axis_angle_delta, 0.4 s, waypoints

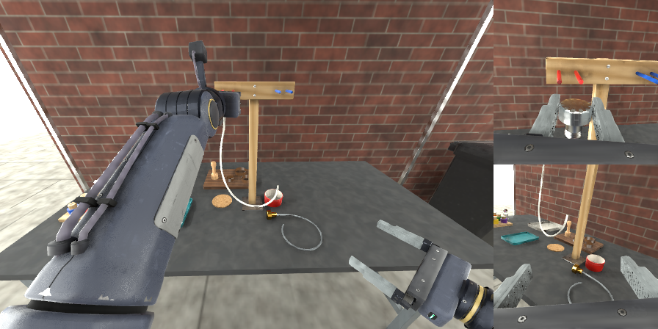R 254 -313 238, 90 44 -7, 44 -86 25, 110. L 533 -23 508, 97 -25 2, -25 -97 -4, 39. Camera 61 -14 553, 88 -13 -46, -15 -99 0

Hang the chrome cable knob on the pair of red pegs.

right position: 0.0 0.1 0.1
left position: 0.2 0.2 1.4; rotation: -0.80 -0.38 0.47 2.8; gripper: 2.7
